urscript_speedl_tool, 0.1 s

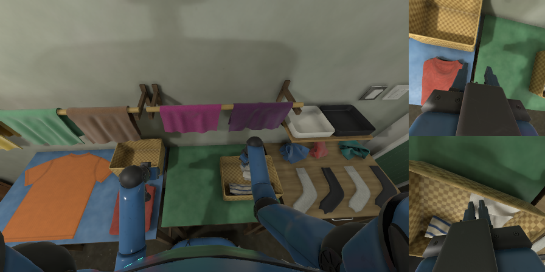R 245 849 458, 0 100 5, 83 -2 55, 12. L -240 677 323, -3 87 49, 100 0 5, 40. Base. Head -3 52. Camera 1684, 0 78 62, 100 0 0

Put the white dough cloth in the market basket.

speedl(in_tool([-0.011, -0.021, -0.020, 0.00, -0.06, -0.63]), a=5) # right
rq_move(192) # right
speedl(in_tool([0.000, 0.000, 0.000, 0.00, 0.00, 0.00]), a=5) # left
rq_move(146) # left
set_base([0.000, 0.000, 0.00])
set_head([0.00, 0.00])
